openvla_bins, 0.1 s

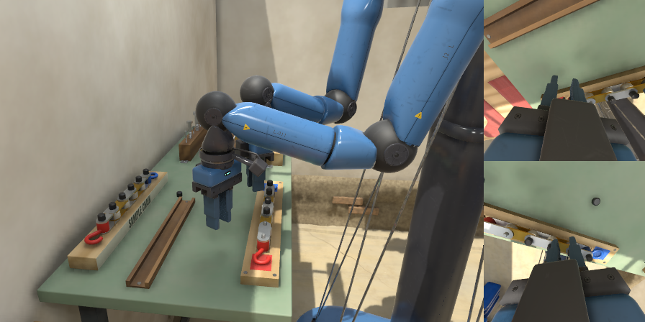R 33 56 870, 0 93 36, -38 -33 86, 21. L -47 118 729, 0 93 36, 61 -29 74, 27. Base. Camera 452, 1 -93 -36

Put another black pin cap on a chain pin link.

113 122 141 128 128 128 57 128 124 138 128 128 128 73 128 128 128
